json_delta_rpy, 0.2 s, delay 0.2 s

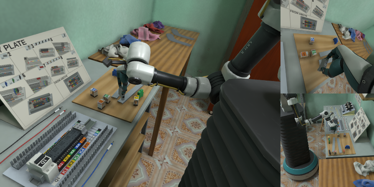R 393 -394 891, 0 1 -100, 35 -94 -1, 20, tips 15 22 124, 15 69 126, 7 45 63, -10 43 56, -22 42 51. Base. Camera 378 250 1322, -9 -82 -57, -99 3 11

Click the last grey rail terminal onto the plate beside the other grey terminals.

{"arm": {"position": {"x": 34.7, "y": 41.4, "z": -1.1}, "rotation": {"roll": -0.1, "pitch": -0.1, "yaw": 11.8}, "grip": 0.05}}
